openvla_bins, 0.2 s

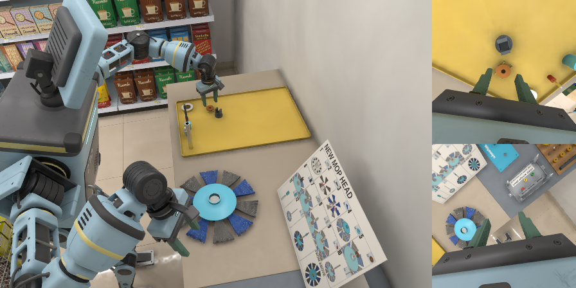R -64 224 780, 38 71 59, -31 70 -64, 60. L -28 -204 1591, 5 69 72, -87 39 -31, 50. Base. Camera 1073, -5 -69 -73

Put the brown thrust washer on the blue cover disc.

128 128 128 128 128 128 140 127 129 132 128 128 130 115 128 128 128
